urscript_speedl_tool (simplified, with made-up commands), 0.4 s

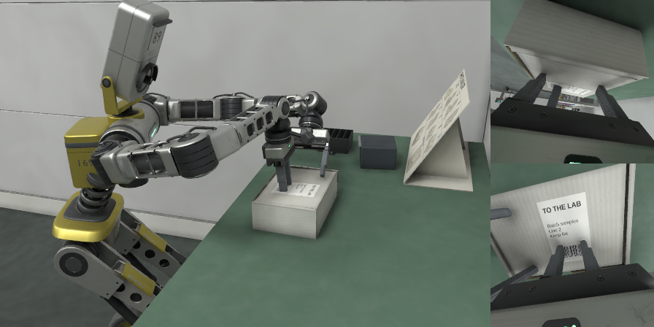R 84 570 1209, 12 99 -4, -33 0 -94, 32. L 140 567 1283, -21 72 -67, 94 -3 -33, 96. Base. Camera 661, -1 39 92, 100 4 0

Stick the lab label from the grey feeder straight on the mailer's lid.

right: speedl(in_tool([-0.021, 0.000, -0.003, 0.00, 0.00, 0.00]), a=5)
right: rq_move(181)
left: speedl(in_tool([0.000, 0.000, 0.000, 0.00, 0.00, 0.00]), a=5)
left: rq_move(32)
set_base([0.000, 0.000, 0.000])
